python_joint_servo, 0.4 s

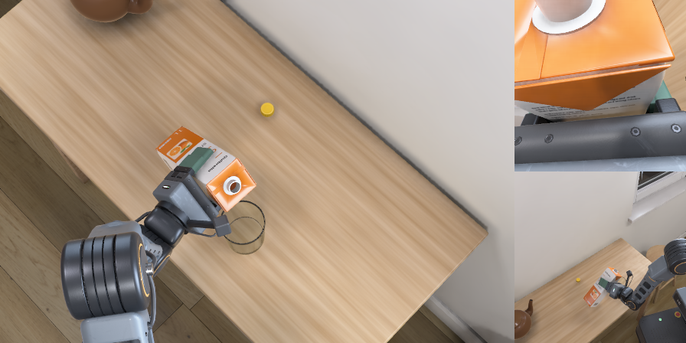R joints 14 46 121 -134 70 40, 514 -240 890, 54 -82 -18, -62 -24 -74, 67. Torso joints 490. Camera 2 -186 2253, 33 -8 -94, -36 -93 -5
arm.servo_j([0.237, 0.808, 2.105, -2.346, 1.223, 0.692])
arm.gripper.move(0.067)
torso.move(0.490)

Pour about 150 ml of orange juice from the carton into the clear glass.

arm.servo_j([0.209, 0.862, 2.107, -2.357, 1.292, 0.856])
arm.gripper.move(0.065)
